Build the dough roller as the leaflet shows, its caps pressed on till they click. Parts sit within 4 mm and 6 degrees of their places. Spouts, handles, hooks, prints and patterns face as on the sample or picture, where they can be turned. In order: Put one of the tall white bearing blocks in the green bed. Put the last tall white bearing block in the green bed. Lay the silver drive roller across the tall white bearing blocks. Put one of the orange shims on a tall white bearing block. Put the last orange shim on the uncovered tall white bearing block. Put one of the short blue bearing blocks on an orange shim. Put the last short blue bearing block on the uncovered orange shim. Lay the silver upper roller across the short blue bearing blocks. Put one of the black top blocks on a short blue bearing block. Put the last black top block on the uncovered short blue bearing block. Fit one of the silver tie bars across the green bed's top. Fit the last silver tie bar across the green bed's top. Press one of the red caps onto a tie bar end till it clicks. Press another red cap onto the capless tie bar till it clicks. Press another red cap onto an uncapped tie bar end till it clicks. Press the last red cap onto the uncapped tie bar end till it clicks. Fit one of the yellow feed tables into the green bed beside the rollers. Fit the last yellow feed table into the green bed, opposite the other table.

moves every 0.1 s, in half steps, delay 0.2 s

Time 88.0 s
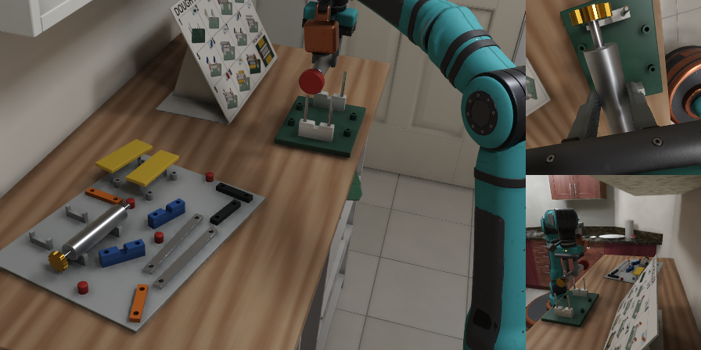C534 R548667610499600501596501471033

R503582497
R501556496
R501524496
R500506497
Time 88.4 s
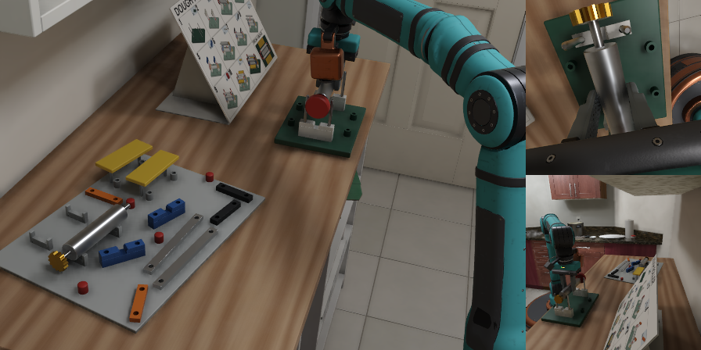C534 R550684611500600501596501471033

hold
R500494497497498500500
hold
hold
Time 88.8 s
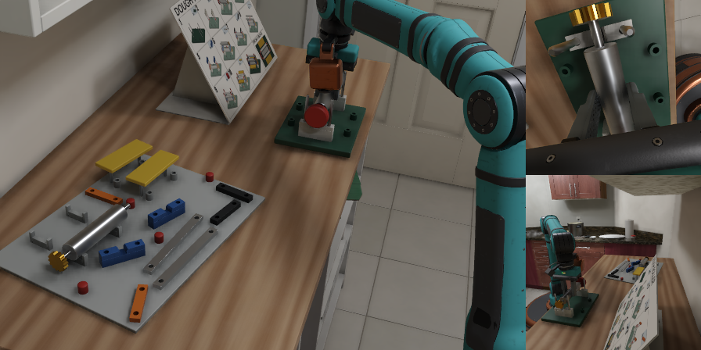C534 R550686611499600501596501471033

hold
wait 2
R498494493
hold
hold
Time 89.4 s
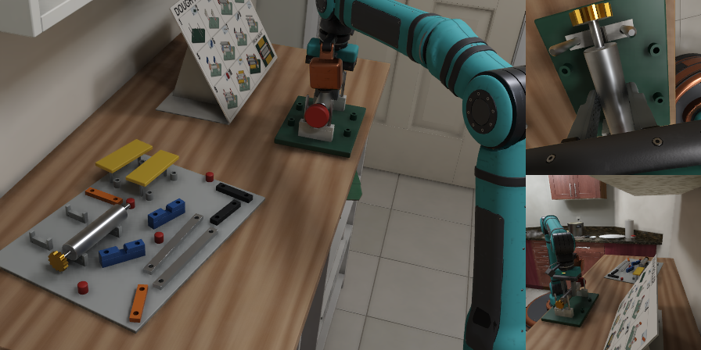C534 R550686611500600500596500472033

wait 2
R501498499
R501506499
R501516499
R501524496
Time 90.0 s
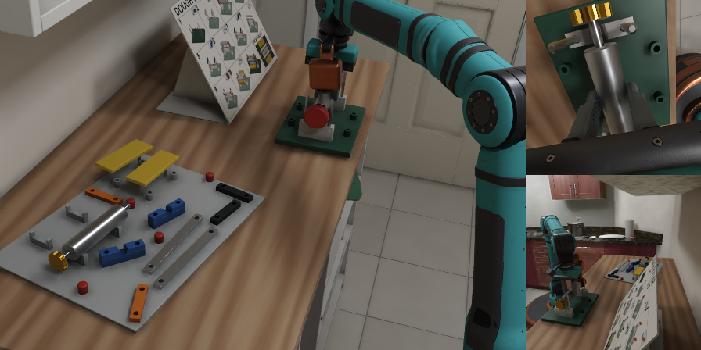C534 R549687611500600500596500472033

R501526496
R501524496
R500518497
R500510497
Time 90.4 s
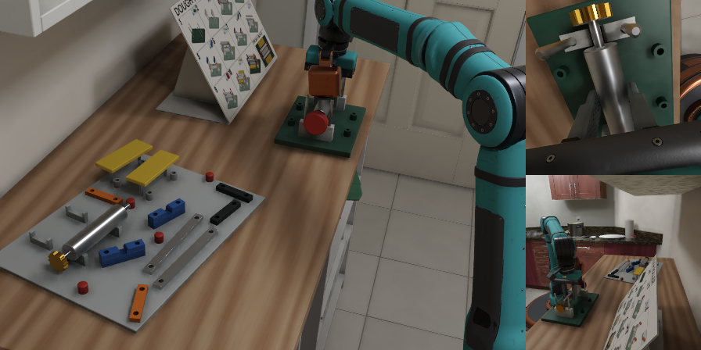C534 R549692611500600500596500472033

hold
hold
hold
R501496496500500500510
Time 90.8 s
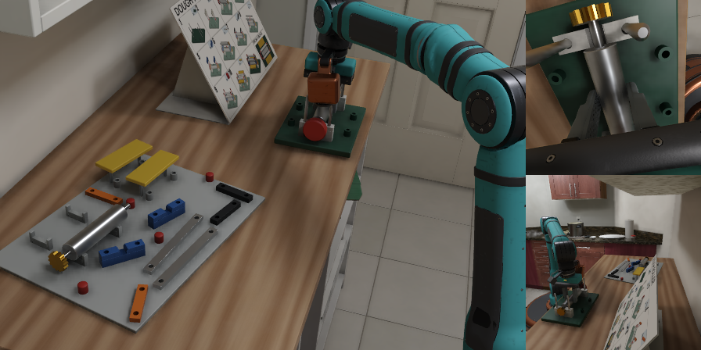C534 R549695611500600500596500472033

R500496497500500500506
hold
hold
R501498499500502500540
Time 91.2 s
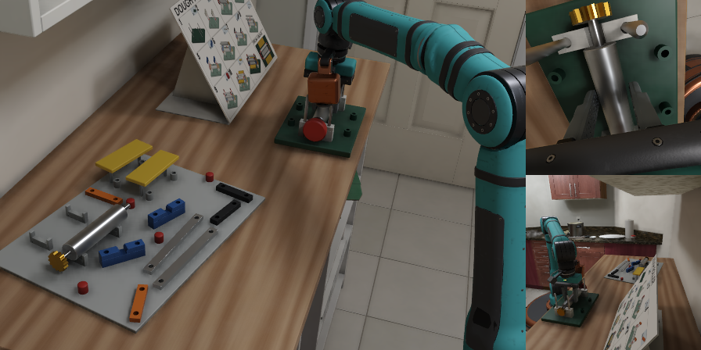C534 R549695611500600500596500472039

R501486496500502500540
R500468494500502500540
R494440483500502500524
R486418471500506500500
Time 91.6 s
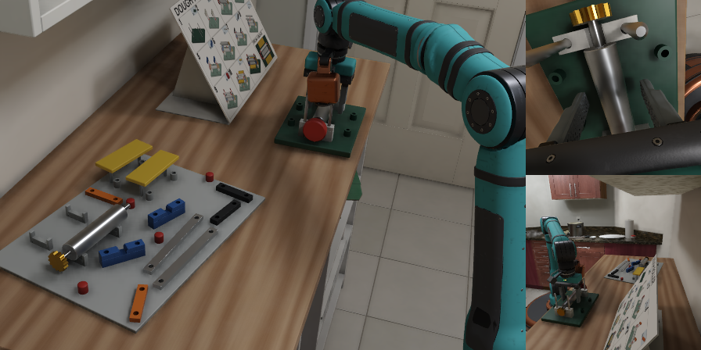C534 R549694611500600500596500471075

R473408446500512500500
R461408424500518500500
R450422403500522500500
R446438394500526500500
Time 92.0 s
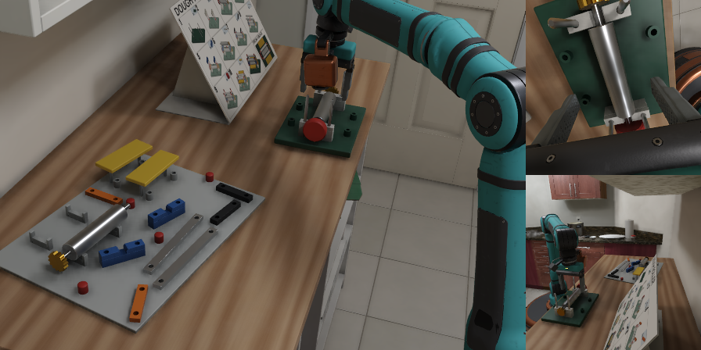C534 R545679603500600500594500465088

R441454387500528500500
R438466384500528500500
R436476380499528501500
R436482380499528501500
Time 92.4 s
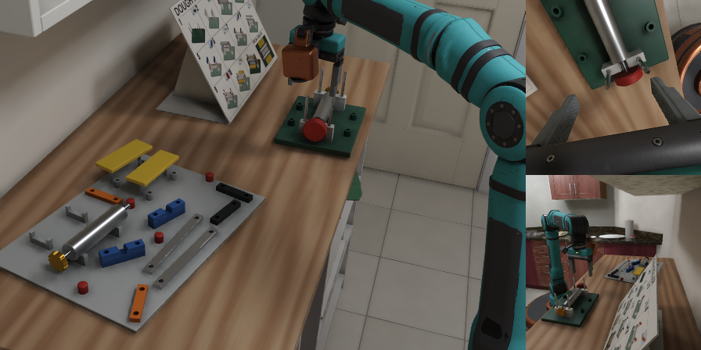C534 R537671587500600500588500452088

R436490380499528501500
R436492380500528500500
R435498378499530501500
R435500378500530503500
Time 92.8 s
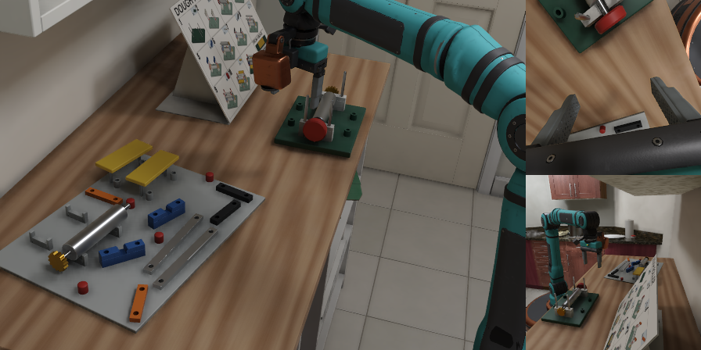C534 R525668567500600500579500438088

R435506378499528501500
R436508380499528501500
R436512380499528501500
R436514380499528501500
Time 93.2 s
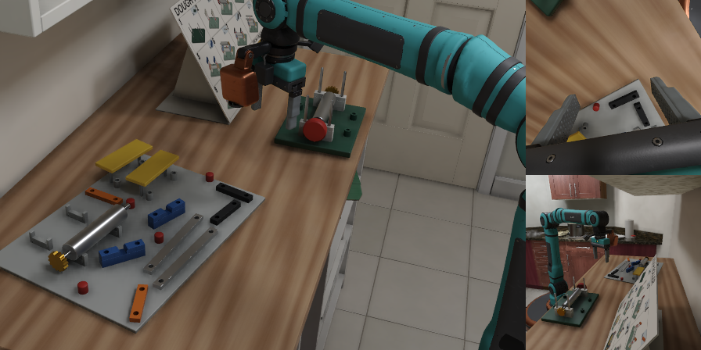C534 R513669544500600500565500424088

R436516380499528501500
R436518380499528501500
R435522381499530501500
R435524381500530500500
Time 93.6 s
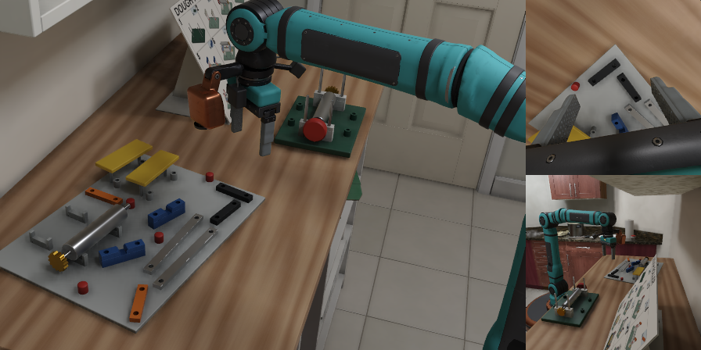C534 R501672524500600500551500414088

R437526383500528500500
R437526383499528501500
R438528384499528501500
R438530384499530501500
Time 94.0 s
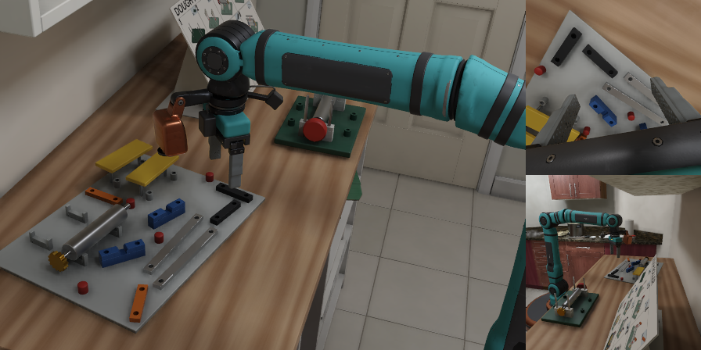C534 R490676504501600501535501406088

R438534384499528501500
R438536384499528501500
R437538385499528501500
R438540387499528501500
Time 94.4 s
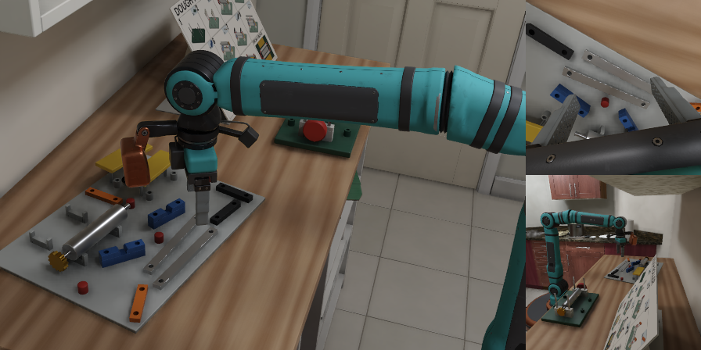C534 R479682484500600501518501402088

R440544388499526501500
R441546389499524501500
R446550399499518501500
R452552413499512501500
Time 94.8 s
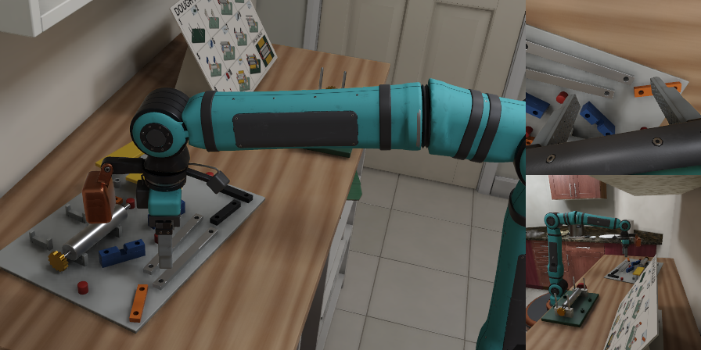C534 R469690464500600501502501400088

R468546441499506501500
R481534464
R495520485
R500508494
